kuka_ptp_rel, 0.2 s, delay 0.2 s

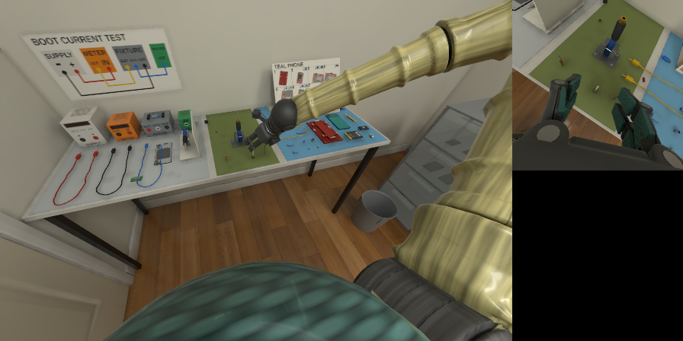R joints 145 47 29 132 65 38 74, 673 -210 924, 58 17 -80, 29 -96 1, 65. Torso joints 523. Base. Camera 126 -25 1371, 65 -21 -73, -31 -95 0

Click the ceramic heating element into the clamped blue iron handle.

PTP_REL {A1 -5.02, A2 -0.12, A3 2.69, A4 1.40, A5 -9.01, A6 7.10, A7 10.49}
GRIP(39.4)
